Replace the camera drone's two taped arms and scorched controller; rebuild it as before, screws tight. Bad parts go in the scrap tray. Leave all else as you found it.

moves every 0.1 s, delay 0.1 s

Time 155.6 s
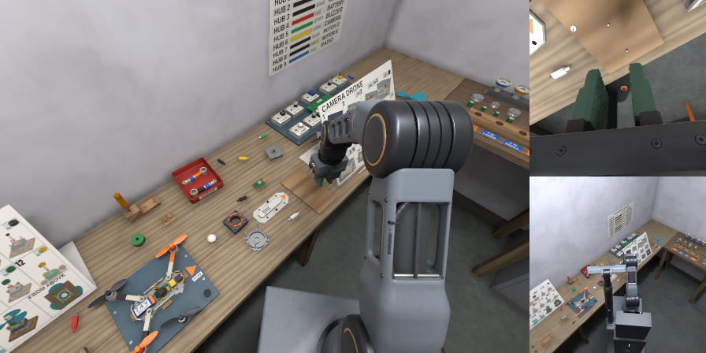C552 R548660371500600501594500533025e548556307 E508552

B488501427
B488501431
B489501436
B490501441
B491501446
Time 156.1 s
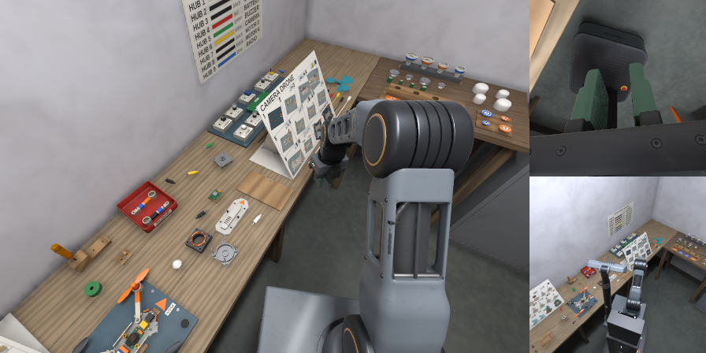C552 R548660371500600501594500533025e548556307 E508552

B492501452
B493501458
R499500500 B494501465
B495501471
B496501478
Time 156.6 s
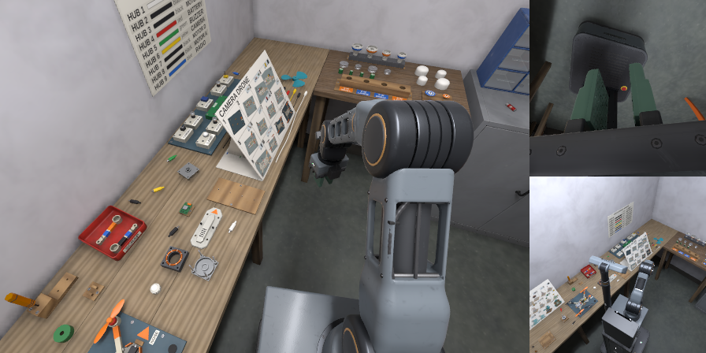C552 R548660371500600501594500533025e548556307 E508552

B498501485
R499500500 B499501492
hold
hold
hold
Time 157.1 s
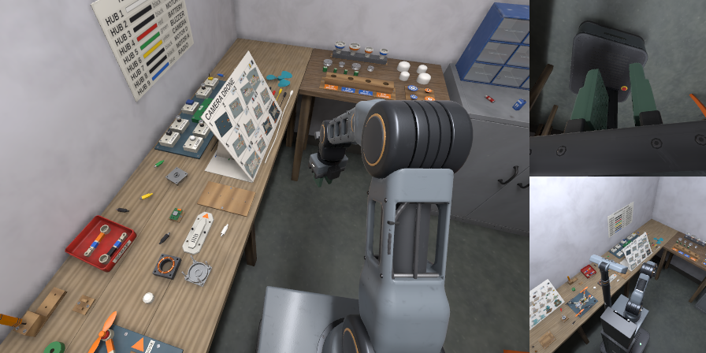C552 R548660371500600501594500533025e548556307 E508552

hold
B501500500
B505500500
B511500499
B516500498
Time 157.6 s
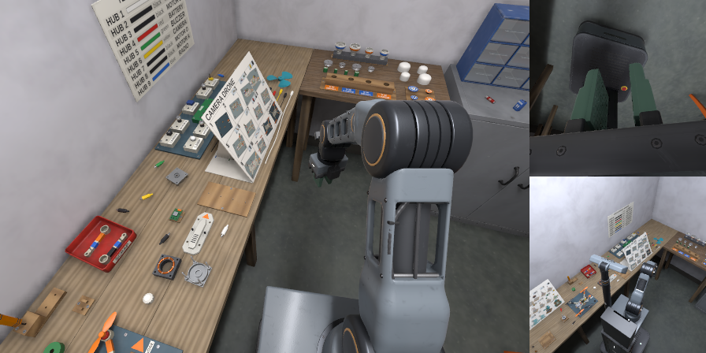C552 R548660372500600501594500533025e548556307 E508552

B521500496
B527500495
B533500494
B538499494
B542499493
